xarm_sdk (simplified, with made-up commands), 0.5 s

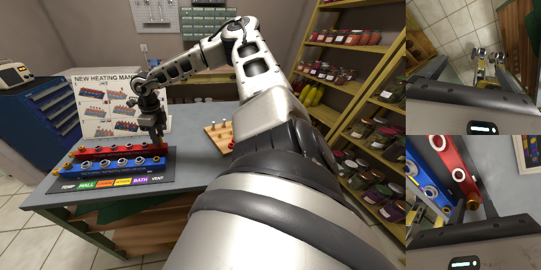R 432 -358 86, 0 0 -100, 33 -94 0, 39. L 306 264 318, 0 0 -100, 0 -100 0, 110. Base. Head -62 38. Camera 81 -76 427, 37 -69 -62, -88 -47 0
right.set_servo_cartesian([431.5, -357.9, 86.1, -180.0, -0.1, 19.2])
right.set_gripper_position(305)
left.set_servo_cartesian([305.5, 264.4, 318.1, 180.0, 0.0, 0.0])
left.set_gripper_position(850)
base.move(0.0, 0.0, 0.0)
head.move(-61.9, 38.3)

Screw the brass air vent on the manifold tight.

right.set_servo_cartesian([431.5, -358.0, 86.1, -180.0, -0.2, 75.5])
left.set_servo_cartesian([305.4, 264.3, 318.2, 180.0, 0.0, 0.0])
